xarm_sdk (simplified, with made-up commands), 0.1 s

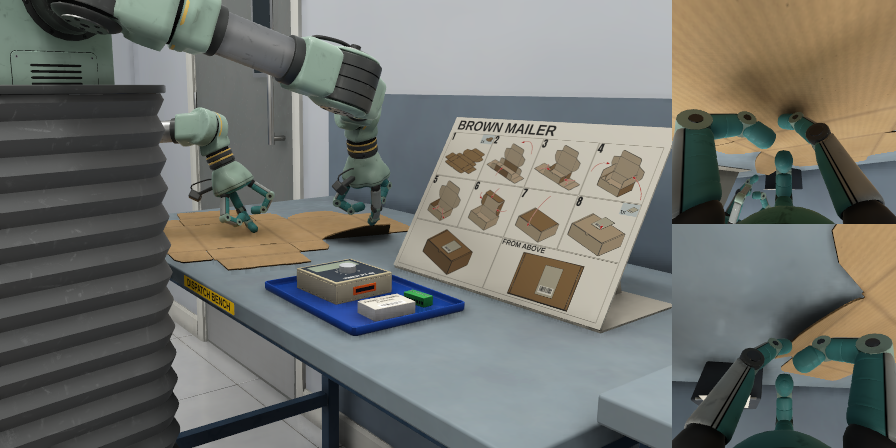R 651 -133 853, 31 11 -95, 33 92 22, 11, tips 0 2 146, 16 10 108, -16 10 109. L 539 121 817, 28 -30 -91, 35 92 -20, 9, tips 0 0 146, 16 -9 108, -16 -10 108. Base. Camera -382 -1072 1125, 69 70 -20, 71 -70 0
right.set_servo_cartesian([650.8, -132.6, 852.9, 167.1, 14.0, 156.8])
right.set_gripper_position(64)
right.move_thumb(0.0, 2.3, 145.7)
right.move_index(16.2, 9.7, 108.3)
right.move_middle(-16.1, 9.8, 108.7)
left.set_servo_cartesian([539.4, 121.4, 816.6, -167.7, 20.9, 163.8])
left.set_gripper_position(55)
left.move_thumb(0.0, 0.4, 145.7)
left.move_index(16.1, -9.3, 108.2)
left.move_middle(-16.2, -9.5, 107.8)
base.move(0.0, 0.0, 0.0)

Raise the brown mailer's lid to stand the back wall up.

right.set_servo_cartesian([648.7, -142.8, 817.9, 158.8, 11.2, 156.7])
right.set_gripper_position(57)
right.move_thumb(0.0, 0.1, 146.2)
right.move_index(16.3, 9.9, 108.9)
right.move_middle(-16.6, 9.6, 109.3)
left.set_servo_cartesian([532.9, 117.0, 805.4, -168.2, 19.6, 163.4])
left.set_gripper_position(171)
left.move_thumb(0.0, 29.5, 156.5)
left.move_index(16.1, -9.2, 108.1)
left.move_middle(-16.3, -9.6, 107.8)
base.move(0.0, -0.1, 0.0)
